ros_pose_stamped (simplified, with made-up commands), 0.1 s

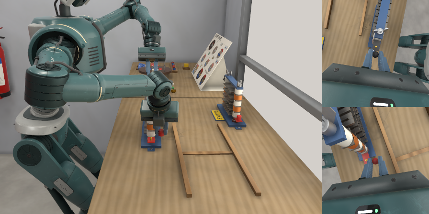R 362 -266 78, 8 49 -87, 99 -16 0, 17. L 342 42 177, -2 -50 -87, -100 4 0, 17. Base. Camera 299 -1194 490, 6 94 -34, 100 -6 1
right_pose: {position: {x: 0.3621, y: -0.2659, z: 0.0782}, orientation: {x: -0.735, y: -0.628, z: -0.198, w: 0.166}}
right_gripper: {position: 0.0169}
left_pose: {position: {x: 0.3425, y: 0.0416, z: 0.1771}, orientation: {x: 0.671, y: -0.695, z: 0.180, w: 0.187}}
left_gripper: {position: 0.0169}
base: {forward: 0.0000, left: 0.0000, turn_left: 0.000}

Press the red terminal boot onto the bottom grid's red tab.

right_pose: {position: {x: 0.3355, y: -0.2735, z: 0.0804}, orientation: {x: -0.704, y: -0.661, z: -0.190, w: 0.180}}
right_gripper: {position: 0.0000}
left_pose: {position: {x: 0.3423, y: 0.0416, z: 0.1772}, orientation: {x: 0.671, y: -0.695, z: 0.180, w: 0.186}}
left_gripper: {position: 0.0000}
base: {forward: -0.0001, left: -0.0001, turn_left: 0.000}
